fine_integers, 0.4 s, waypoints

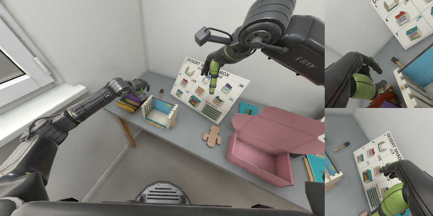R 457 -161 355, 0 0 -100, 100 0 0, 96, tips 15 -12 123, 21 106 124, 4 106 125, -13 107 122, -28 104 102. L 611 127 156, 34 -1 -94, -82 49 -30, 1, tips 21 -44 123, 21 -77 125, 6 -44 74, -10 -40 67, -21 -39 60. Base. Head 2 48. Camera 102 2 596, 66 2 -75, 3 -100 0
45736,-16130,35537,-22210,-22195,20,9600,1495,-1201,12307,2112,10563,12425,395,10631,12533,-1255,10666,12163,-2815,10435,10224,61110,12732,15637,-14348,24507,-2657,101,2106,-4423,12261,2084,-7686,12548,592,-4363,7426,-1019,-3953,6679,-2112,-3865,6037,0,0,0,263,8418

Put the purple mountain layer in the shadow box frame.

45730,-16105,35541,-22211,-22194,14,9600,1492,-1200,12307,2112,10562,12425,393,10631,12533,-1256,10666,12164,-2816,10434,10224,66667,24263,13993,-14467,24353,-2909,98,2116,-4412,12262,2087,-7680,12551,582,-4333,7494,-1024,-3963,6645,-2096,-3910,6072,7,5,1,262,8418
